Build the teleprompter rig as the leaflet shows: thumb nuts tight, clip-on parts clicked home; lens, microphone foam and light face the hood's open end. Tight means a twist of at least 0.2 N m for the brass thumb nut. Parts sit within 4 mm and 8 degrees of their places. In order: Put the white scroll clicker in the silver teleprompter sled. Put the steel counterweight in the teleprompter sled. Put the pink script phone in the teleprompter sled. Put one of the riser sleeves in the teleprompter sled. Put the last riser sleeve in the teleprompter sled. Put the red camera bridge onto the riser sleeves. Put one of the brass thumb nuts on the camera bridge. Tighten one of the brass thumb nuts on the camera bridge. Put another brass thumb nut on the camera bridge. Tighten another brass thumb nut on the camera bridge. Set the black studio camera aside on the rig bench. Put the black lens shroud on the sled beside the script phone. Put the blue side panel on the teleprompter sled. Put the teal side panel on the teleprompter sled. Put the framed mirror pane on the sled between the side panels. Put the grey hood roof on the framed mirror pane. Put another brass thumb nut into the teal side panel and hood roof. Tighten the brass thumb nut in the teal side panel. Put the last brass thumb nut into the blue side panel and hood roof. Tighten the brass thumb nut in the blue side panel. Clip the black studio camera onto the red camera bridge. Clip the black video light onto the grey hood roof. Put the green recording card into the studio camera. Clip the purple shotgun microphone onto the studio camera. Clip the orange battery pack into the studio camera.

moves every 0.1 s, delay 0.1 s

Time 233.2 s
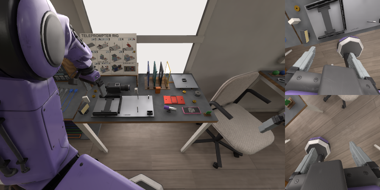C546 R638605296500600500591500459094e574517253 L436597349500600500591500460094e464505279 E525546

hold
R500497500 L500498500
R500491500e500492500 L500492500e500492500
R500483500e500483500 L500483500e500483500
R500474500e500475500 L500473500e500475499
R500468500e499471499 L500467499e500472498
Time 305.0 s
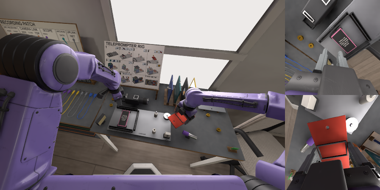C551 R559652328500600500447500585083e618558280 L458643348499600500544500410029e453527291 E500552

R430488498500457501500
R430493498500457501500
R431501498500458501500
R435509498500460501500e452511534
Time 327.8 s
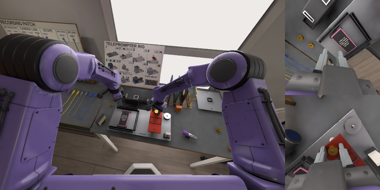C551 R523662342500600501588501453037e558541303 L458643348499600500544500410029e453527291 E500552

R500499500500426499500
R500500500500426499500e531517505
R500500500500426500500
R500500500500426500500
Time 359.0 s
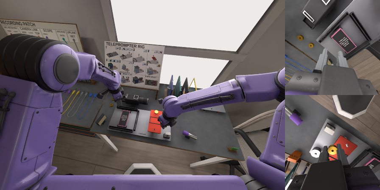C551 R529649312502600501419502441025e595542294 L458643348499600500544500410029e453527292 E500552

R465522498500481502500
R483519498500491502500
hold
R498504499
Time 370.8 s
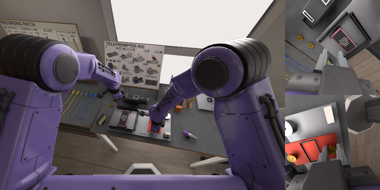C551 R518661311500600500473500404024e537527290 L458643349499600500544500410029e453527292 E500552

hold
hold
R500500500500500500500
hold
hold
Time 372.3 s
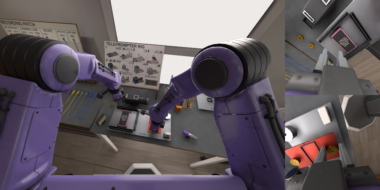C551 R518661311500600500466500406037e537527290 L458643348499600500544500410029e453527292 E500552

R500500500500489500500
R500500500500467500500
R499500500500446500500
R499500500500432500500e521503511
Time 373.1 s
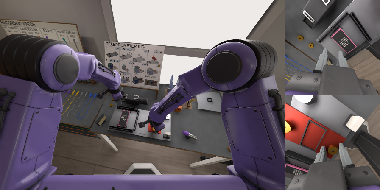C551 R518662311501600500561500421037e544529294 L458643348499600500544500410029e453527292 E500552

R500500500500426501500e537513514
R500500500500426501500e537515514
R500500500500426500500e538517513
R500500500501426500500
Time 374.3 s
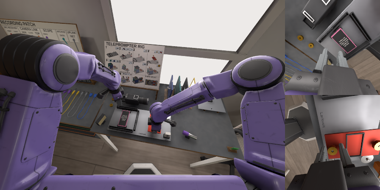C551 R518661311500600499499501600037e574545303 L458643348499600500544500410029e453527292 E500552

R500500500501426500500e517518501
R500500500500425500500
R500500500500436500500
R500500500500457500500
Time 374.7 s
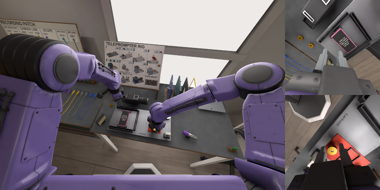C551 R518661311500600500425500567037e580550304 L458643348499600500544500410029e453527292 E500552

hold
hold
R500500499500499500463
hold
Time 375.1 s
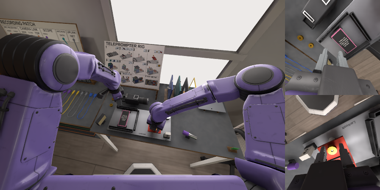C551 R518661311500600500410500544035e582552304 L458643348499600500544500410029e453527291 E500552

hold
hold
R499500501500511500500e501500500
R499500501500532500500
R499500501500554500500e492491500
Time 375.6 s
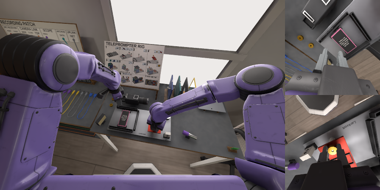C551 R518661311500600500411500546025e581552304 L458643348499600500544500410029e453527292 E500552

R499500501500568500500
R499500501500573500500e486485499
R499500501500575500500
R499500501500575500500e483483498
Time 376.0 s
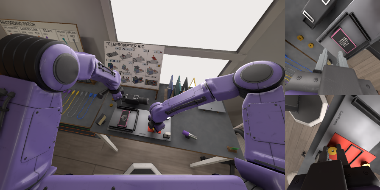C551 R518661311500600500457500590024e578548304 L458643349499600500544500410029e453527292 E500552

R499500501500575500500
R499500501500575500500e479482497
R499500501500576500500
R499500501500576500500e475482495
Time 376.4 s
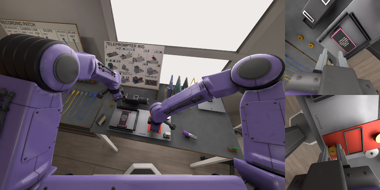C551 R518662311500600500546500589024e570541303 L458643349499600500544500410029e453527292 E500552

R499500501500576500500
R499500501500575500500
R499500500500575500500e467481490
R499500500500575500500
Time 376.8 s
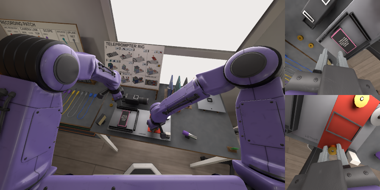C551 R518662311500600500594500535024e563537301 L458643349499600500544500410029e453527292 E500552

R499500500500576500500
R499500500500576500500
R499500501500576500500e466488487
R499500501500575500500
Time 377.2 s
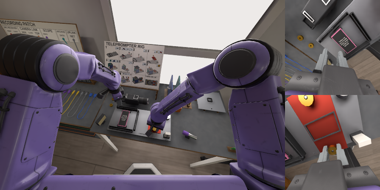C551 R518661311500600500589500454024e552531297 L458643348499600500544500410029e453527292 E500552

R499500501500575500500
R499500501500575500500
R499500501500575500500e476496488
R499500501500565500500
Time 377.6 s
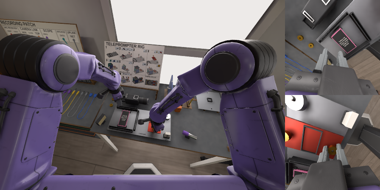C551 R518662311500600500515500401024e540528292 L458643348499600500544500410029e453527292 E500552

R499500501500543500500
hold
hold
hold
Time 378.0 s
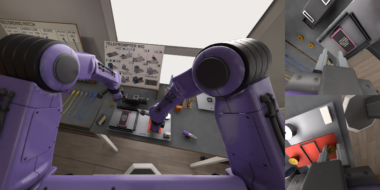C551 R518661311500600500469500405024e537527290 L458643348499600500544500410029e453527292 E500552

hold
R500500500
hold
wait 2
R500500500500500500513
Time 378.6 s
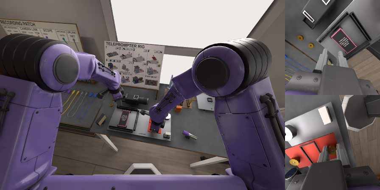C551 R518661311500600500468500405024e537527290 L458643348499600500544500410029e453527292 E500552

hold
R500500500500499500500
R500500500500484500500
R499500500500461500500
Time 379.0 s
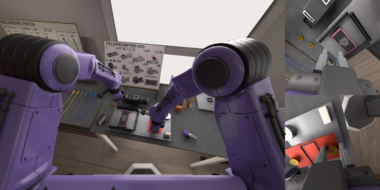C551 R518661311500600500471500404037e538527290 L458643348499600500544500410029e453527292 E500552

R499499500500441500500
R500499501500430500500e522504511
R500500501500427500500e526505512
R500500500500426500500e530508514
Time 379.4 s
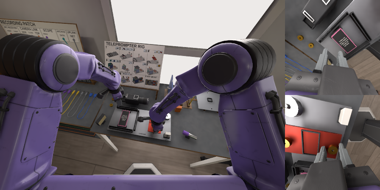C551 R518661311500600500530500405037e541528292 L458643348499600500544500410029e453527292 E500552

R500500500501426500500
R500500500501426500500e534511514
R500500500501426500500
R500500500500426500500
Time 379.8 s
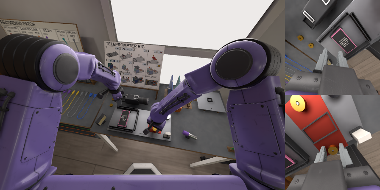C551 R518661311500600500591500458037e551530296 L458643348499600500544500410029e453527292 E500552

R500500501500426500500e537519512
R500500501500426500500
R500500500500426500500e534521509
R500500500500426500500
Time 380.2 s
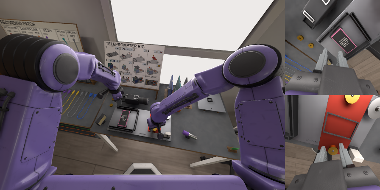C551 R518661311500600500592500539037e562536301 L458643348499600500544500410029e453527292 E500552

R500500500500426500500e529521506
R500500500500426500500
R500500500501426500500e523520504
R500500500501426500500
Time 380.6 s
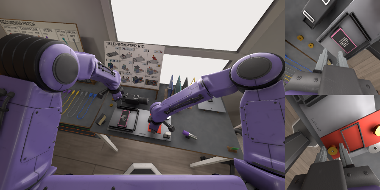C551 R518661311500600500533500594037e572542303 L458643348499600500544500410029e453527291 E500552

R500500500500426500500e519518503
R500500500500425500500
R500500500500425500500e517518501
R500500500500426500500
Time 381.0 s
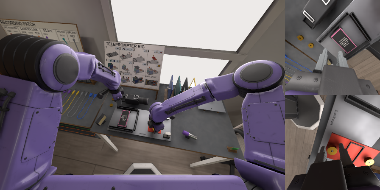C551 R518662311500600500452500588037e578549304 L458643348499600500544500410029e453527292 E500552

R500500500500442500500
R500500500500465500500
hold
R500500500500496500463
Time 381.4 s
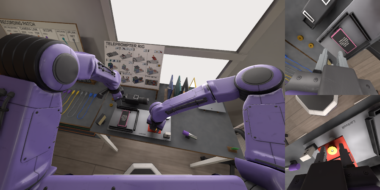C551 R518661311500600499411500545037e582552304 L458643348499600500544500410029e453527291 E500552

hold
hold
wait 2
R499500501500517500500e499498500
R499500501500539500500
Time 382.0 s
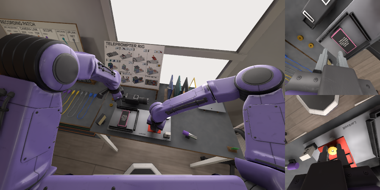C551 R518661311500600499410500544025e582552304 L458643348499600500544500410029e453527292 E500552

R499500501500560500500e491489500
R499500501500570500500
R499500501500574500500e486485499
R499500501500575500500
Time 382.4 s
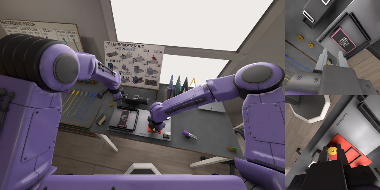C551 R518662311500600499444500583025e579550304 L458643349499600500544500410029e453527292 E500552

R499500501500575500500e482483498
R500500501500575500500
R500500501500575500500e479482496
R500500501500576500500
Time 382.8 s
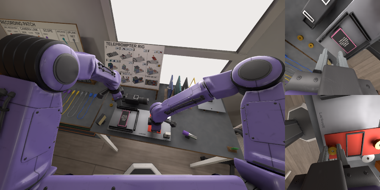C551 R518662311499600500522500597024e574544304 L458643349499600500544500410029e453527292 E500552

R500500501500575500500e475482494
R500500500500575500500
R499500500500575500500e470482493
R499500500499575500500
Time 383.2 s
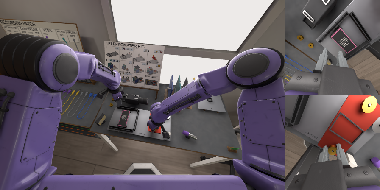C551 R518661311499600501592500539024e563536301 L458643348499600500544500410029e453527292 E500552

R499500500499574500500
R499500500499574500500
R499500500500574500500e464486487
R499500500500575500500
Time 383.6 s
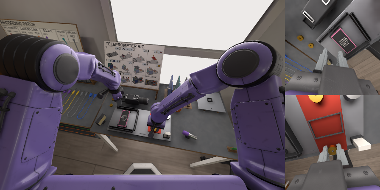C551 R518662311500600500591500458024e552531297 L458643348499600500544500410029e453527292 E500552

R499500500500575499500
R499500500500574499500
R499500500500574500500
R499500501500573500500e477496489
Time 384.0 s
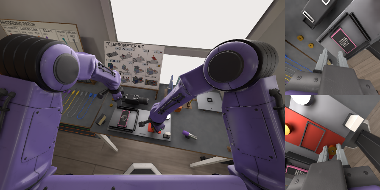C551 R518662311500600500540500408024e544529294 L458643348499600500544500410029e453527292 E500552

R499500501500558500500
R499500501500535500500
R499500501500515500500
hold
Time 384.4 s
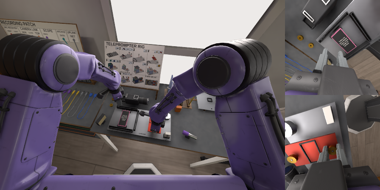C551 R518662311500600500473500404024e538528291 L458643349499600500544500410029e453527292 E500552

hold
hold
R500500500500500500500
hold
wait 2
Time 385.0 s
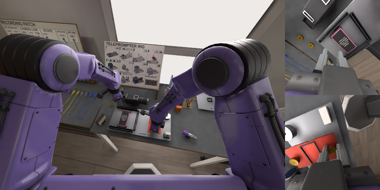C551 R518662311500600500468500405024e538528291 L458643348499600500544500410029e453527292 E500552

R500500500500500500500
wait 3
R500500500500500500513
hold
R500500500500498500500
R500500500500481500500
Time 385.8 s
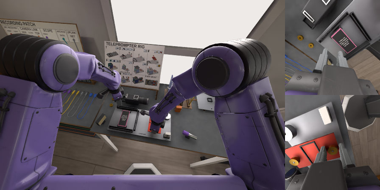C551 R518662311500600500468500405037e538528290 L458643348499600500544500410029e453527292 E500552

R499499500500458500500
R499499501500439500500
R499500501500429500500e525505512
R499500500500426500500
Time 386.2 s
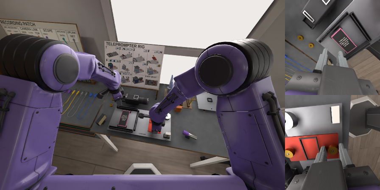C551 R518662311500600500503500400037e540528292 L458643348499600500544500410029e453527292 E500552

R500500500500426500500
R500500500500426500500e533510514
R500500500500426500500
R500500500500426500500e538516514
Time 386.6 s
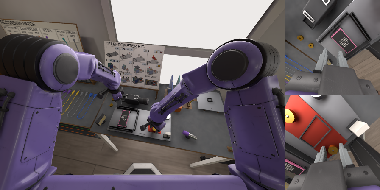C551 R518661311500600500576500435037e549530296 L458643348499600500544500410029e453527292 E500552

R500500501501426500500
R500500500500426500500e536518511
R500500500500426500500
R500500500500426500500e534521509
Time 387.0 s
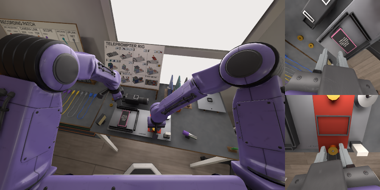C551 R518661311500600500597500523037e564537301 L458643348499600500544500410029e453527291 E500552

R500500500500426500500
R500500500500426500500e528521506
R500500500500426500500
R500500500500426500500e523518503
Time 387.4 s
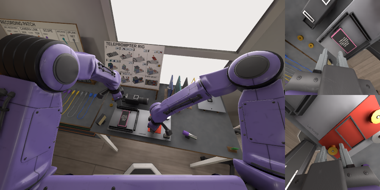C551 R518662311500600500557500582037e571542303 L458643348499600500544500410029e453527292 E500552

R500500500500426500500
R500500500500426500500e519518502
R500500500500426500500
R500500500500425501500e517517501
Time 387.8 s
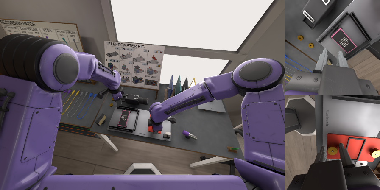C551 R518661311500600500478500598037e577548304 L458643348499600500544500410029e453527292 E500552

R500500500500427501500
R501500500501444500500e511512500
R500500500501467500500
hold
